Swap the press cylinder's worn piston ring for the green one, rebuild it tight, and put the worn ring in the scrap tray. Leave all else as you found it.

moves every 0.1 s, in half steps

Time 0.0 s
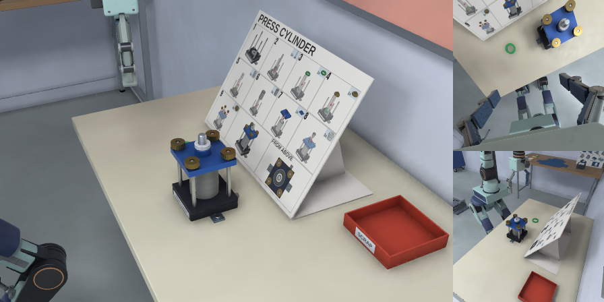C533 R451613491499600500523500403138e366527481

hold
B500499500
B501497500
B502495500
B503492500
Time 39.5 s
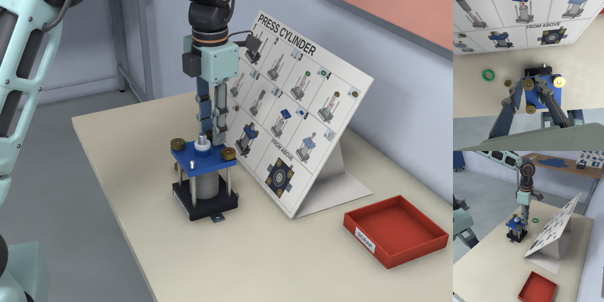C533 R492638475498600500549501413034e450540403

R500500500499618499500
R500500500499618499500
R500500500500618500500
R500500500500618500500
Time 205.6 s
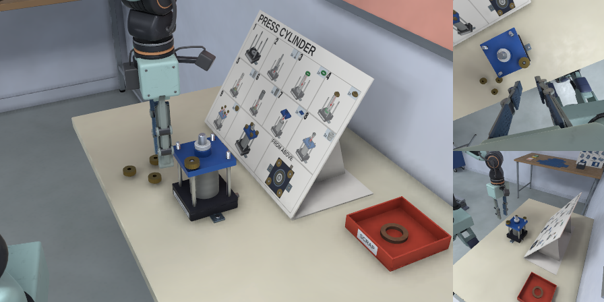C533 R469633448500600500538500407037e426527380

R432532504500390500500
R439538517499392501500
R447542526499390501500
R460544542500390500500
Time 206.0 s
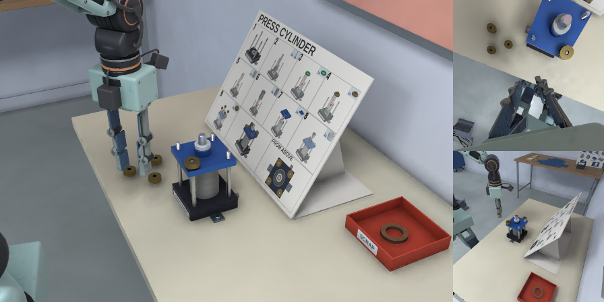C533 R457640450499600500590500456037e425527381

R475546551500392500500
R493544560500392500500
R505540564500390500500
R515536565500390500500
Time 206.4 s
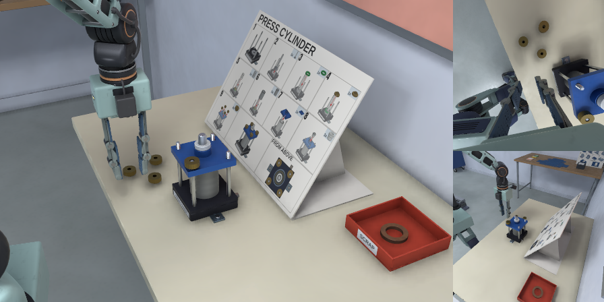C533 R453650463500600499589501546037e435531393

R522536563503390500500
R527532559503394500500
R528528555501402499500
R523524542501438499500
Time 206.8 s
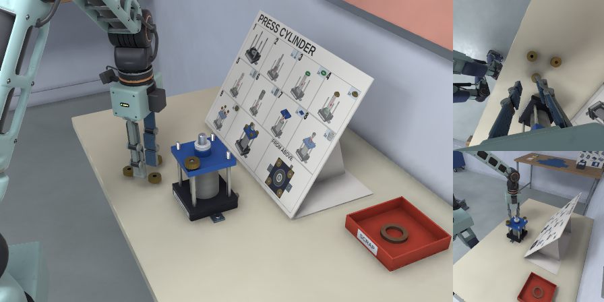C533 R458658476499600499528501596037e448539404

R519518527501476499500
R510508513
hold
R500500500
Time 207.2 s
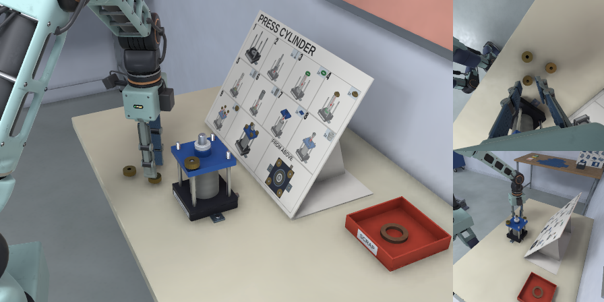C533 R460660480500600499518501598037e451542407

hold
R500502500
R500510497
R499518496500500503500
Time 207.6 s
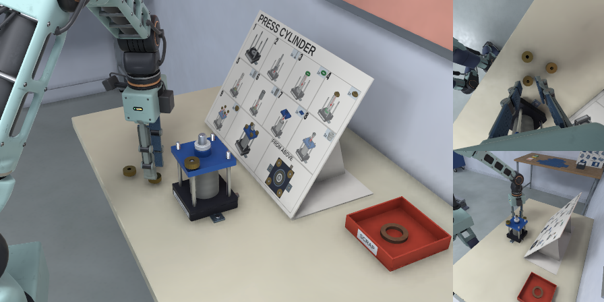C533 R460662480500600500518500598037e451542407

R500522497
R500522500
R500518500
R500514500
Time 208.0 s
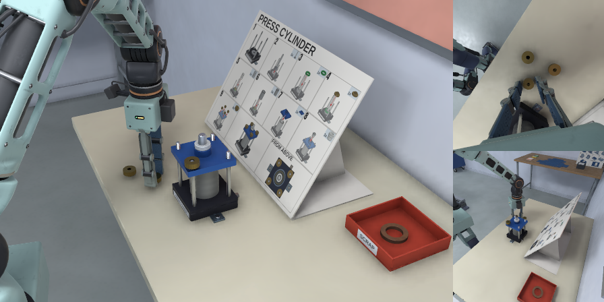C533 R460665480499600500518501598037e453544409

hold
hold
R500500500500500500463
hold
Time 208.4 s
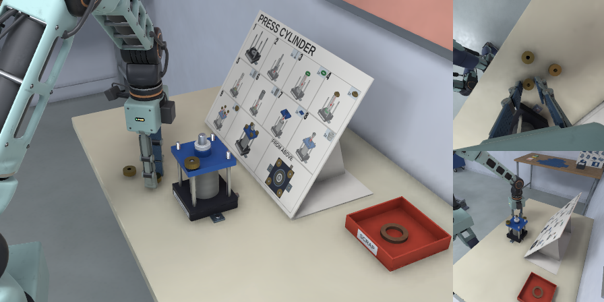C533 R460666480499600500518501598030e453544409

hold
hold
hold
hold
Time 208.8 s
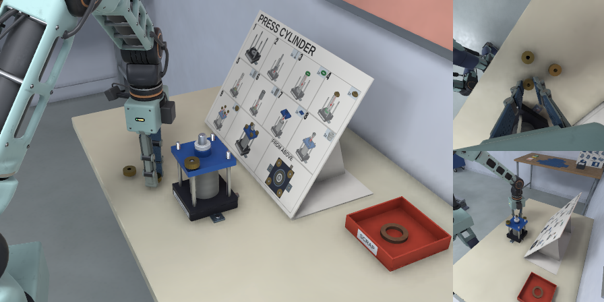C533 R460667480499600500518501598026e453544409

R500496500
R500482500500494500500
R500462500500484500500
R503436500500476500500
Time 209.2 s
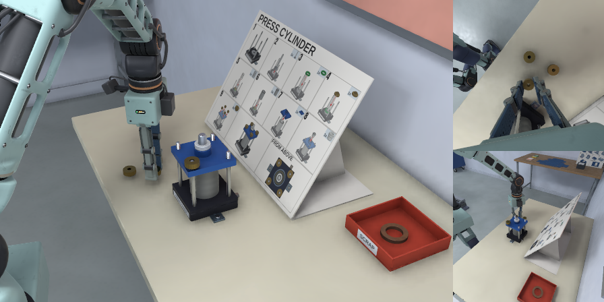C533 R460661480499600500510500599026e452543407

R504414499500468500500
R510400498500466500500
R517396497500466500500
R530396495500464500500
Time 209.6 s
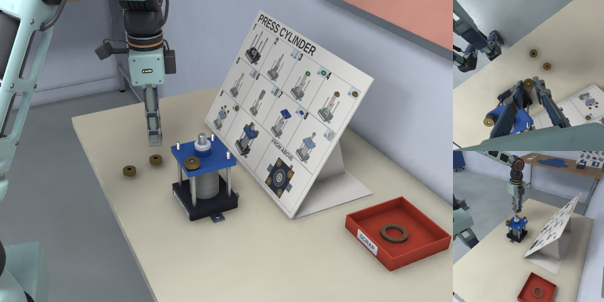C533 R463639479499600501484499599026e449537399

R542404494499464501500
R562420490497464500500
R576440487497466500500
R585472487500466500500
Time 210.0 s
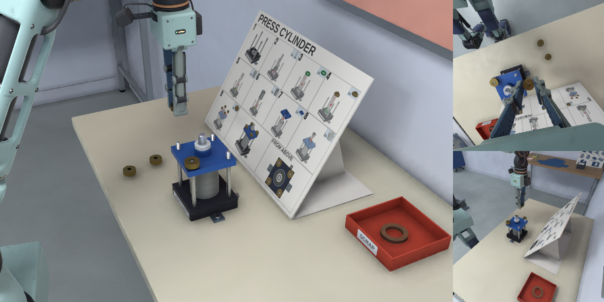C533 R475623478499600500461500592026e451537395

R585504487500466500500
R572532489500464500500
R551544491501468499500
R527542495500480497500
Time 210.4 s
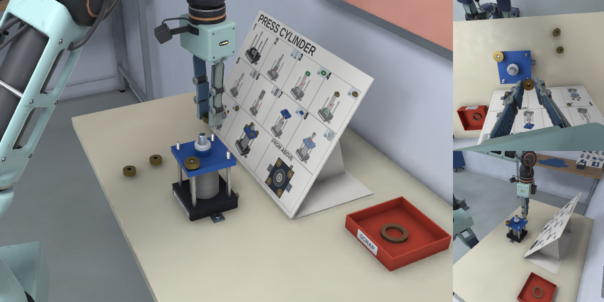C533 R491629475498600500438499578026e460541395

R508532500
R500516500
R500504500
hold
hold
